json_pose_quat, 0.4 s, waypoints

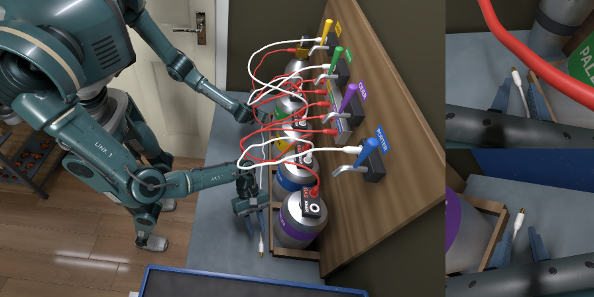R 546 -272 54, 30 -59 -75, -89 -46 1, 28. L 552 272 63, 38 71 -60, 88 -47 0, 28. Base. Camera 454 -582 839, -5 63 -78, 99 10 2
{"right": {"position": [0.546, -0.272, 0.054], "rotation": [0.189, 0.800, -0.483, 0.301], "gripper": 0.028}, "left": {"position": [0.552, 0.272, 0.063], "rotation": [0.229, -0.766, -0.461, -0.386], "gripper": 0.028}, "base": [0.000, 0.000, 0.000]}

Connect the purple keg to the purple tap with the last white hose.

{"right": {"position": [0.546, -0.272, 0.040], "rotation": [0.189, 0.800, -0.484, 0.301]}, "left": {"position": [0.552, 0.272, 0.048]}}
